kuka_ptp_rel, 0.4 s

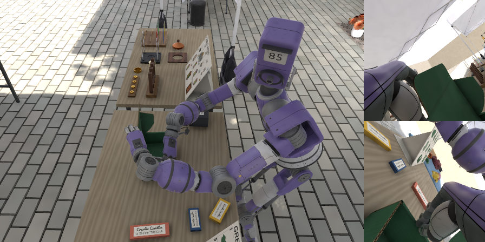R joints 64 24 -47 100 62 -53 -52, 527 48 95, 47 23 -85, -5 97 24, 0, tips 12 40 123, 22 47 124, 4 52 125, -13 50 121. L joints 79 14 -17 64 97 -71 -62, 638 17 257, 18 -70 -69, -20 66 -72, 74, tips 17 -1 124, 21 -91 126, 4 -90 125, -12 -91 121. Torso joints 429. Base. Camera 574 856 1108, -12 -73 -67, -99 14 1

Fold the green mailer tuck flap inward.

R: PTP_REL {A1 -0.01, A2 0.04, A3 0.02, A4 0.01, A5 0.06, A6 0.02, A7 -0.05}
L: PTP_REL {A1 7.01, A2 -2.28, A3 -0.95, A4 -12.97, A5 3.60, A6 -11.89, A7 -17.00}
L: GRIP(71.9)
L: SET_thumb({thumb_x -1.1, thumb_y -1.0, thumb_z -0.1})
L: SET_index({index_x -0.5, index_y -0.6, index_z -1.1})
